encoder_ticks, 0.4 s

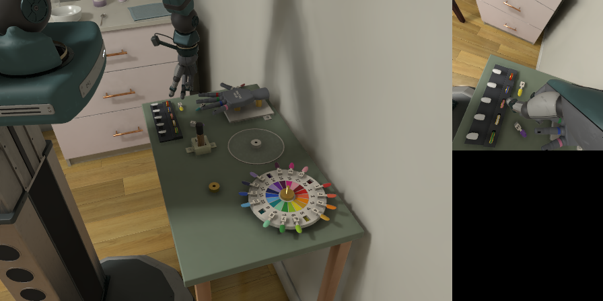R joints -57 61 99 20 -20, 292 368 885, -13 -59 -80, 18 78 -60, 0, tips 56 45 117, 20 47 122, 5 34 82. Torso joints 824. Base. Camera 393 -664 1517, 2 77 -64, 100 -4 -2
1395,2740,3176,2275,1822,0,56,45,117,20,47,122,5,34,82,824,0,0,2048

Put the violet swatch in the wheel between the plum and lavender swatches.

1385,2741,3199,2251,1316,0,56,45,117,21,47,122,5,34,82,824,0,0,2048
